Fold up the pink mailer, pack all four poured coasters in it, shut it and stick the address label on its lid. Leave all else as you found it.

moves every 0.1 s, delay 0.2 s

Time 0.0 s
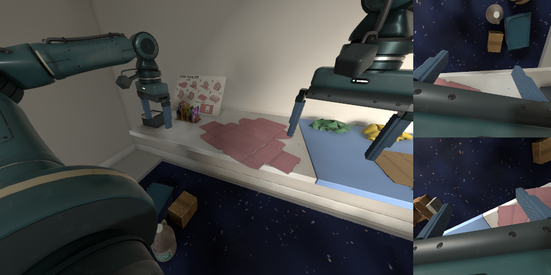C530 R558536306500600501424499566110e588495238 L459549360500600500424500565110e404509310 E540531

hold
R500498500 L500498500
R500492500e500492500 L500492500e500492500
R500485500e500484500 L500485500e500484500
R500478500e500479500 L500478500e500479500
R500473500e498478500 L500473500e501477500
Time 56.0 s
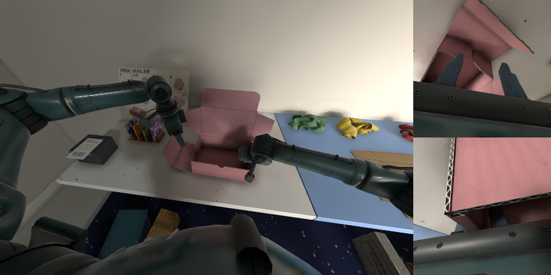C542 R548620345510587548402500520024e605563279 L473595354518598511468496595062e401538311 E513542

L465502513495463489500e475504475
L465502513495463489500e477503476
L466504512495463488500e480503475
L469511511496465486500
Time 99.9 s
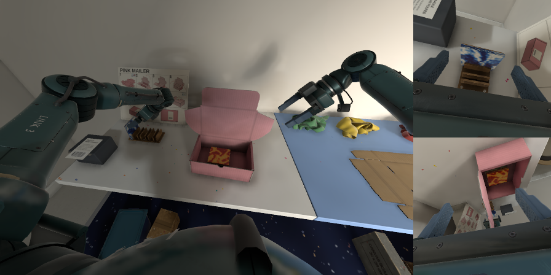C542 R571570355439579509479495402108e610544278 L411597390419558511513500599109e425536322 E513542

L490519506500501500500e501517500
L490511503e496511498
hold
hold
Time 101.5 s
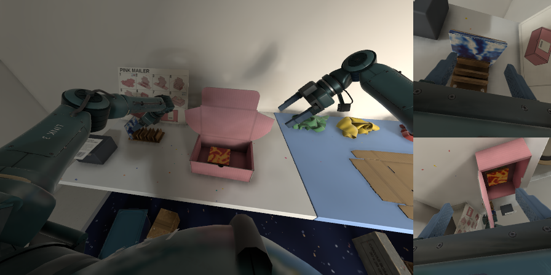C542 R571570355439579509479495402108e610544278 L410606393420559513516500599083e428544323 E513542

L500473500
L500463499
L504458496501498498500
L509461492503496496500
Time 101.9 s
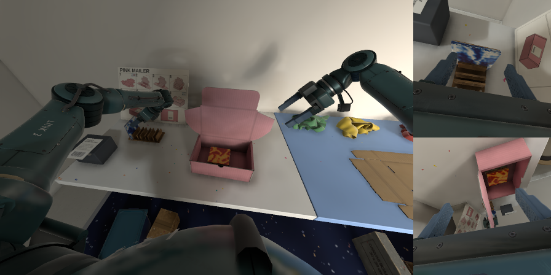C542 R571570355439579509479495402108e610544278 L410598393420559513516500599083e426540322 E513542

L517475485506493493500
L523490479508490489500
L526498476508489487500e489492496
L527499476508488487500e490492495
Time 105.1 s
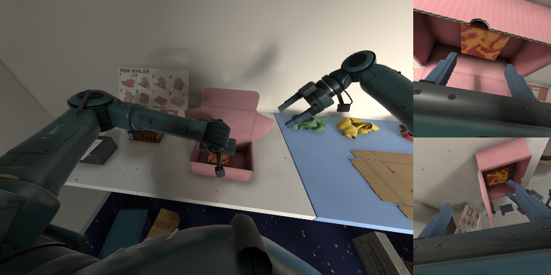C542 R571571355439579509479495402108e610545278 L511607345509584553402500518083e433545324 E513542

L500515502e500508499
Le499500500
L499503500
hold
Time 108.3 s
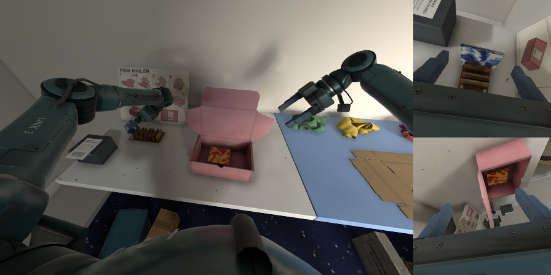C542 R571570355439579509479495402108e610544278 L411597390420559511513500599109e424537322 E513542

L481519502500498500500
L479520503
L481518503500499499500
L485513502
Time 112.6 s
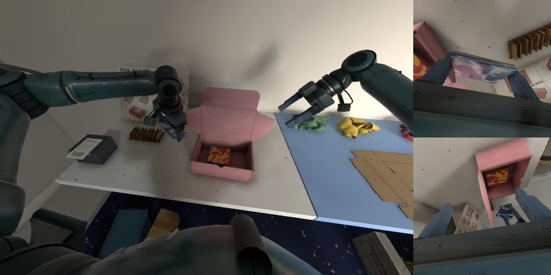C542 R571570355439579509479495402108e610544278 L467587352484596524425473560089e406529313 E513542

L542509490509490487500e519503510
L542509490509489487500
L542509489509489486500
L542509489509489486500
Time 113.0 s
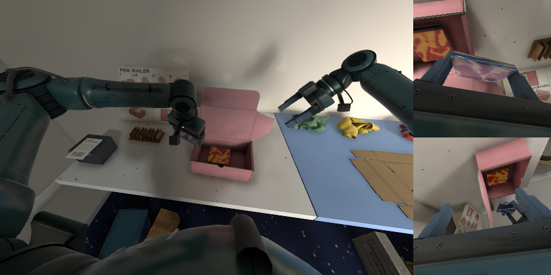C542 R571570355439579509479495402108e610544278 L485590348496594535412480543089e412531317 E513542

L542510491509489487500
L541516493508490488500e533515511
Re501498499 L537524497507491489500e531518508
L526535505505494492500e523524504
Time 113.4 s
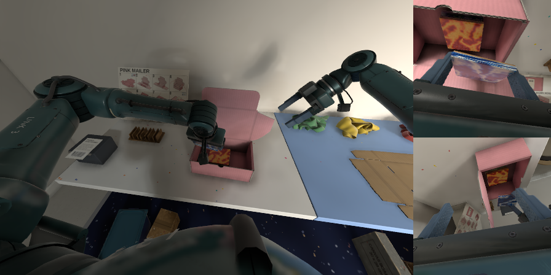C542 R571570355439579509479495402108e610544278 L503595344506588548404493526089e424537322 E513542

Re499503501 L513543511502497496500e513526501
L505538511e506521499
L501530506e503516499
L499516502e501508499
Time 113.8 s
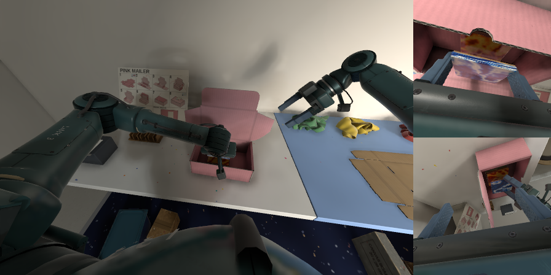C542 R571570355439579509479495402108e610543278 L512611346510584553402500518089e434546324 E513542

hold
hold
hold
L499503500499500499519
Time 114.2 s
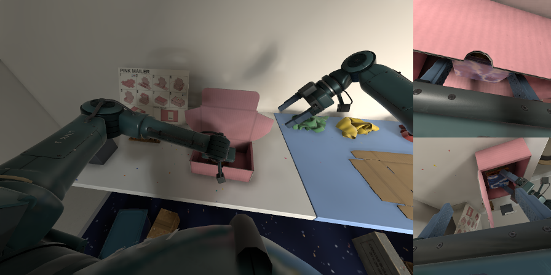C542 R571570355439579509479495402108e610544278 L512616347510584554402500518089e436550324 E513542

hold
hold
L499501501500500500500
hold
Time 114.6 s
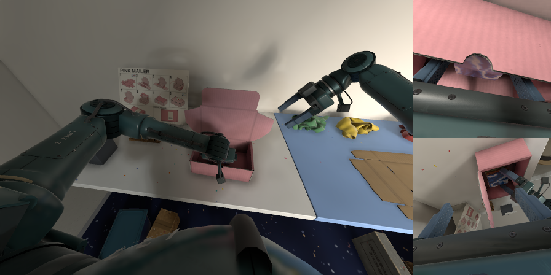C542 R571570355439579509479495402108e610544278 L512617347510584553402500518107e435550323 E513542

hold
L499497500
L499485497
L497471493500501500500
L491458488499503500500e484474500
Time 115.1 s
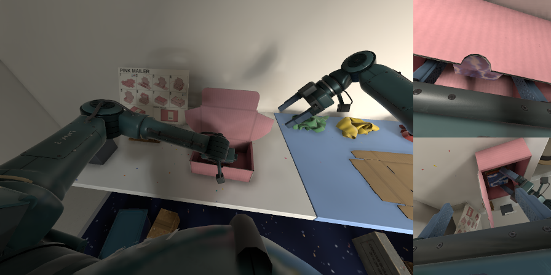C542 R571570355439579509479495402108e610544278 L512616347510584554402500518108e435550323 E513542

L482452486498508501500
L466459496496518502500
L452470508494527502500
L445479514493531502500e423487462
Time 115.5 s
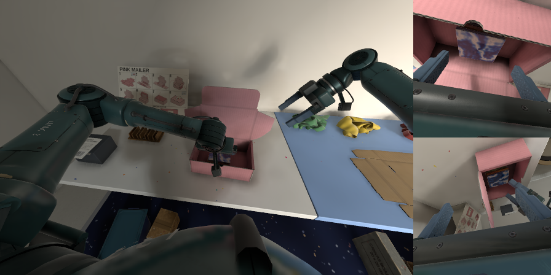C542 R571569355439579509479495402108e610543278 L508598342513585552403500524108e428539323 E513542

L447481515493531502500e438492461
L450482514493530502500e453495464
L450482514493530502500
L457481518495532500500
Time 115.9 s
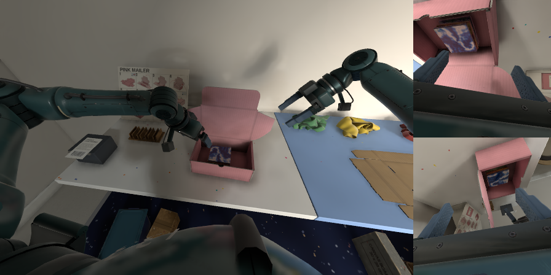C542 R571570355439579509479495402108e610544278 L487589347530589534421503561108e399535309 E513542

L468480524497534497500
L479481530499535495500
L495482536502535491500e520509520
L508483540504534488500
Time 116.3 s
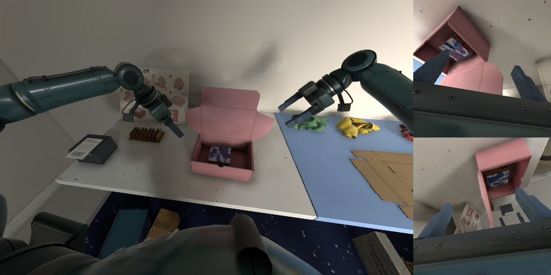C542 R571570355439579509479495402108e610544278 L469580355542590511456509589108e389535300 E513542

L513487537505530488500
L512488532505524490500
L508492520503515493500
L503498508502506497500
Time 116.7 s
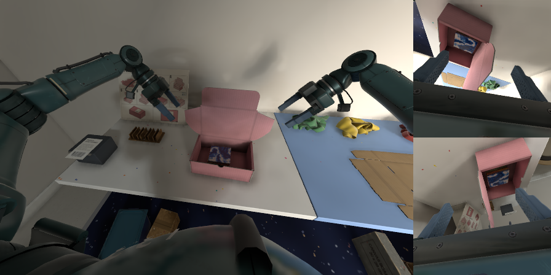C542 R571570355439579509479495402108e610544278 L469573370557582491505508600108e402538311 E513542

L500501502
hold
hold
R501500501 L502500503 B499500501
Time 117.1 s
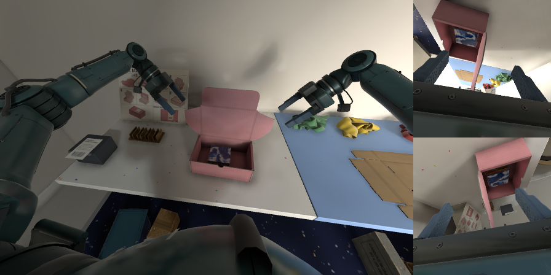C542 R571570355439579509479495402108e610544278 L471571376560578486519504598108e409539316 E513542

R504500503500501500500 L504500506500501500500 B496499504
R506500505 L507500509500502500500 B492497507
R507500505500502500500 L509499511 B490496509
R507499505 L509499511500501500500 B490497509
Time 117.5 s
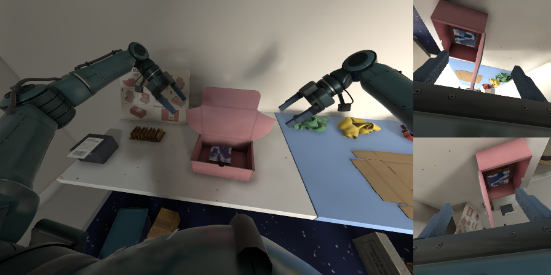C542 R572570356439579509478495403108e610544278 L472571377560578485519504598108e411538317 E513542

R506500505500502500500 L507500509500502500500 B491498508
R503500503 L504501506
R502500501 B498499501
hold
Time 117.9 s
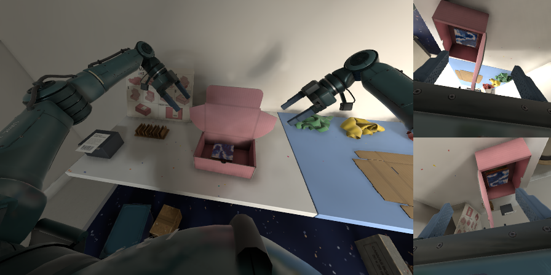C542 R575570358439579511476495403108e608543280 L476571382560578484522504597108e419538321 E513542

hold
hold
L500500500
hold
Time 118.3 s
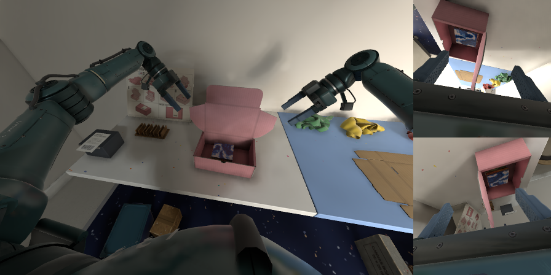C542 R575570358439579511476495403108e608543279 L476571382560579484522504598108e420538321 E513542

hold
R495505500500502500460 L504505498500499500460
R490510500501505500460 L508511496500497500460
R488514500501504500460 L511515496499497500460
R487515501501503500460 L512516496500498500460
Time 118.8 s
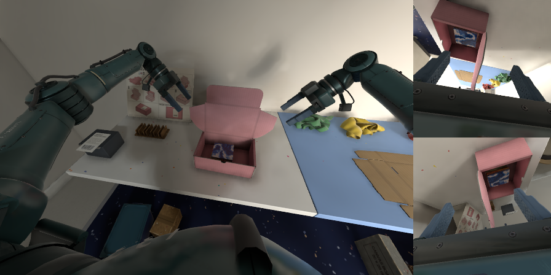C542 R574571358440579512474495404099e609544279 L477573381560579484521504598100e420538320 E513542

R487516502500501500460 L512516496500499500460
R488516503500500500460 L511515497500500500460
R489514503500500500460 L510513498500500500460
R491512502500500500460 L509512498500500500460
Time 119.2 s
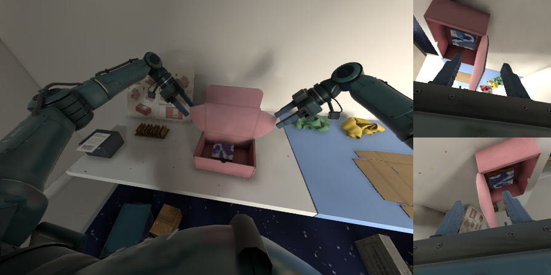C542 R568578359440579515470496405063e610548278 L482579380560579486518504598064e418542320 E513542

R495507501500500500460 L505507499500500500460
R498503500500500500460 L502502499500500500460
R500500500
hold
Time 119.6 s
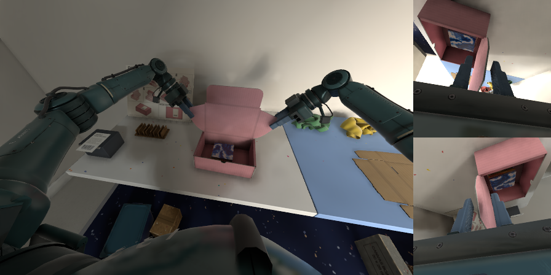C542 R565582360440579515470496405027e608550278 L485583379560579485518504598028e420544320 E513542

hold
R500500500500501500500 L500500500500499500500
R499500497500506500500 L499500497500494501500
R498500494500513499500 L499500494500487501500
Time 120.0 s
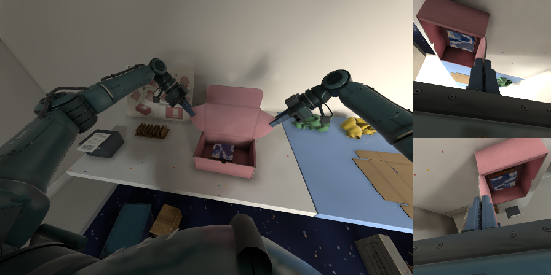C542 R565582360440579515470496405002e608550279 L485583379560579486518504598003e419544320 E513542

R496500491501521499500 L499500490501479501500e466497484
R494500488501527499500 L500500486502473501500e461492480
R491501486502531499500e523496473 L501500483503468500500
R490501486502533499500 L503501482503466500500
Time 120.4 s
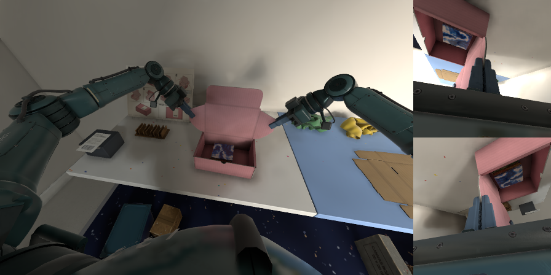C542 R564582357447579529449497414002e614552273 L485584376561579501495503600002e411544316 E513542

R488502487502533499500e509498487 L505501483502466499500
R487503488502531500500e500511497 L507502484502468499500e491496492
R486504490503531500500e492519506 L508503485503469498500e498507498
R485504492504531500500e487519513 L509503486504469497500e506519504
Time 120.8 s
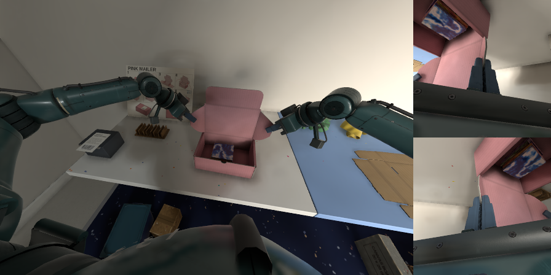C542 R560582351468577555415502447002e622551263 L486583369553578534448498585002e397539308 E513542

R485505493505532501500 L510503486505468495500e515522510
R484506494506532502500 L512504488506467494500e523518516
R485507494508532503500 L513504488507468492500
R486508495509528503500 L511505490508472491500
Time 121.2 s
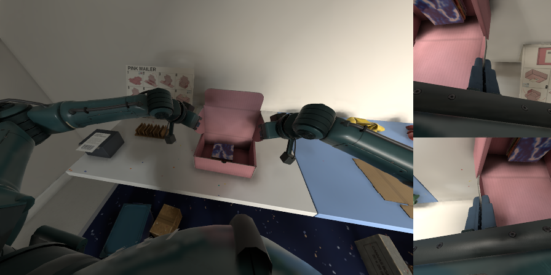C542 R553583348497571570400504492002e617558267 L490585362533572561415496552002e399545309 E513542

R488509495511523502500 L509506490510477491500
R491511493514515501500 L506508491513485491500
R494513491516509499500 L503510490516491491500
R496515491518504497500 L500512490518496492500e503520496
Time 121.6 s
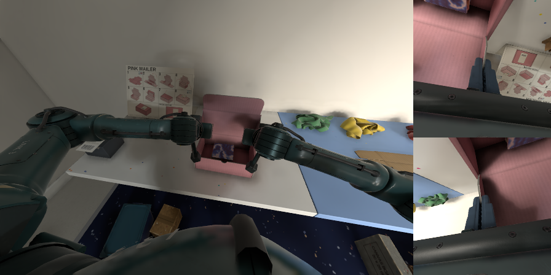C542 R548586345523559578405498530002e605565277 L494588358512560579401500515002e412552316 E513542

R498516491518501496500 L499514491519499493500
R499516492518500496500e499514492 L499514492519500494500
R499516494517500496500e497513494 L499514493517500494500
R499513496514500497500 L499512495515500495500
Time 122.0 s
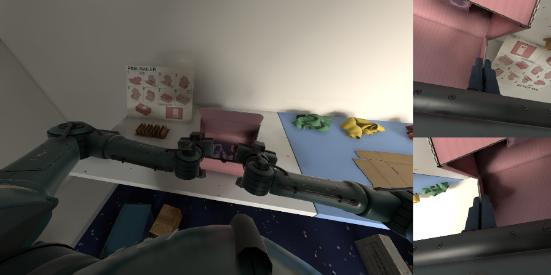C542 R546592341529534589406493533002e602573275 L494594354512535593401505511002e415562315 E513542

R499511497511500498500 L500509496512500496500
R499508498507501498500 L500506497508501497500
R500505499504501499500 L500504498505501497500
R500503499502500500500
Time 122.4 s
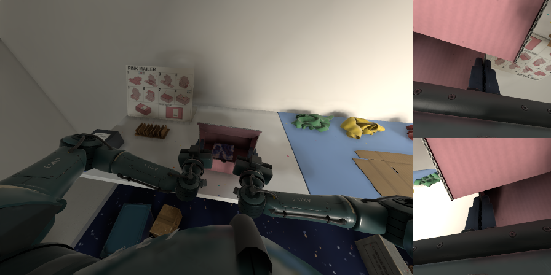C542 R545596340530514594405491531002e601578272 L494598352513514598401507512002e416570313 E513542

hold
L501500499500501499500
hold
R500501500499500500540
R500501500499500500540
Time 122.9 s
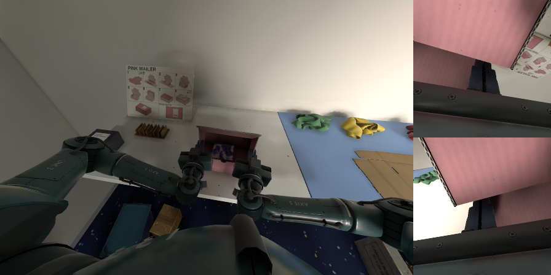C542 R545597339531510595406491531002e601579272 L494599352513511598401508512002e417571312 E513542

R500500500500500500540
R500499501500500500540
R500500501500500500537
L499500500
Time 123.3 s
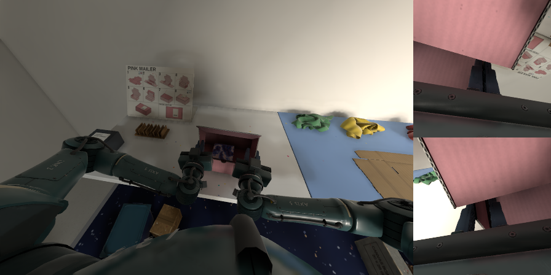C542 R545597339531511595405491531027e601580272 L494599352514511598401508513002e417571312 E513542

hold
hold
hold
hold
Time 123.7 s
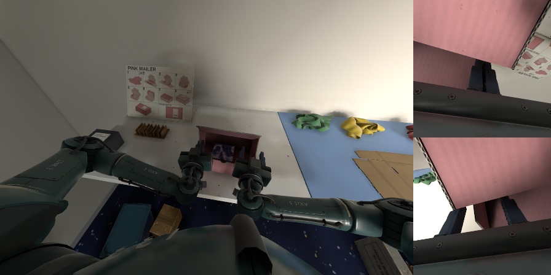C542 R545598339531511595406491532060e601580272 L494599352514511598401508514002e416571312 E513542

R499499497
R495498486
R495496474498499498500e501501497
R510492473489495490500e521484493
R530488481479490481500e542463485
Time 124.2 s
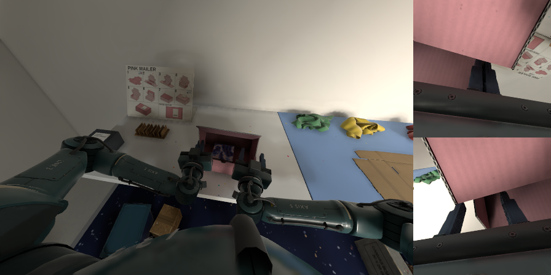C542 R544597335530511595405492531060e600580271 L494599352514511598401508514002e416571312 E513542

R542486490473486475500e552447477
R544483496470483472500e549438471
R536479501469481473500e539436473
R523474505470478476500
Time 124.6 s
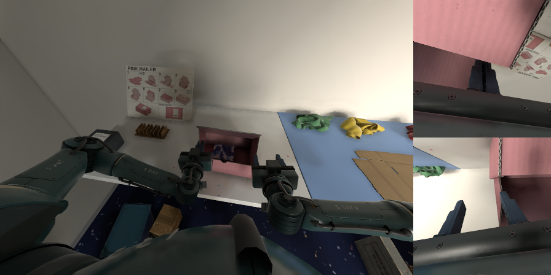C542 R556592328522533592404527513060e614567265 L494599352514511598401508513002e416571312 E513542

R509470510471477478500e509455494
R500467513472476480500e498463507 Le499501499
R493465514471475482500e488462519
R490463515470473482500e479460528
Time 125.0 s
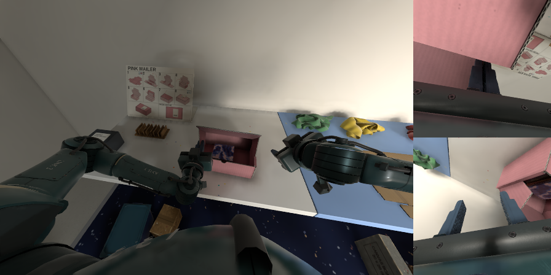C542 R565580331512565575423553466060e626543257 L494599352514511598401508513002e416571312 E513542

R478465516471474483500e467463539
R464470516475476485500
R448482514482482490500
R439493513490489495500
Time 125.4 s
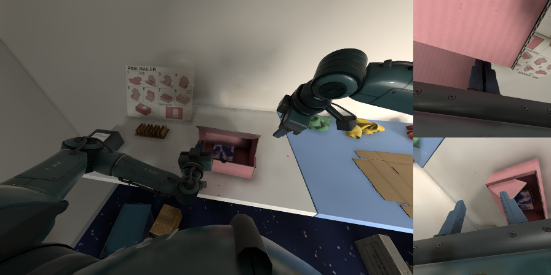C542 R558565338508588546457545422060e617527269 L494599352514511598401508513002e416571312 E513542

R436499513494494498500
R438500512496495499500e444493529
R447500510497496499500
R459500507498497499500
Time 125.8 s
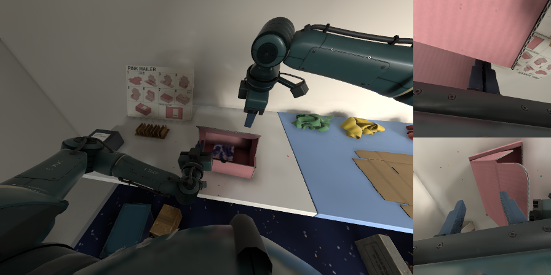C542 R532561344508594532473533410060e594521287 L494599352514511598401508513002e416571312 E513542

R475507498499498500500
R488516488
R496520484
R498519486
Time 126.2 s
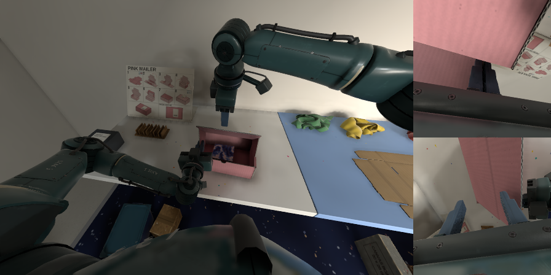C542 R517563345508595530478531408060e578520293 L494599352514511598401508513002e416571312 E513542

R499522490
R499525493
R501526498
R502526503e502509501
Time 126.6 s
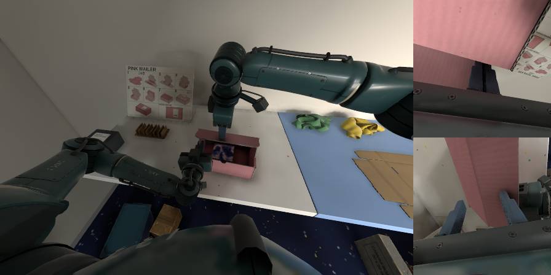C542 R516572340507595531477531408059e580524294 L494600351514510598401508513002e416572312 E513542

R503523507
R503518508
R503513508
R502509506
